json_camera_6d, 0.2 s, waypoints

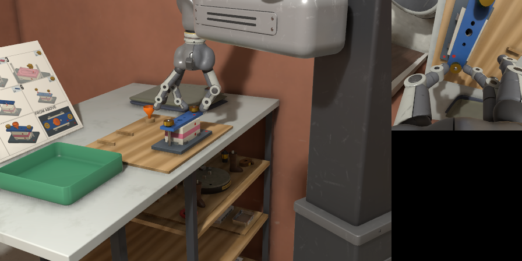R -7 -75 1325, -3 94 35, -98 -9 17, 31, tips 0 -30 176, 30 99 174, 0 24 178, -30 97 175. Base. Camera 470, -3 -94 -33
{"arm": {"position": [-0.007, -0.075, 1.325], "rotation": [-0.195, 0.337, -0.921, -0.981, -0.092, 0.174], "gripper": 0.031, "thumb": [0.000, -0.030, 0.176], "index": [0.030, 0.099, 0.174], "middle": [0.000, 0.024, 0.178], "ring": [-0.030, 0.097, 0.175]}, "base": [0.000, 0.000, 0.000]}

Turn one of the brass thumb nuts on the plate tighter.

{"arm": {"position": [-0.006, -0.075, 1.325], "rotation": [0.221, 0.325, -0.920, -0.975, 0.046, -0.218], "gripper": 0.037, "thumb": [0.000, -0.031, 0.176], "index": [0.030, 0.115, 0.164], "middle": [0.000, 0.029, 0.178], "ring": [-0.030, 0.117, 0.163]}, "base": [0.000, 0.000, -0.001]}
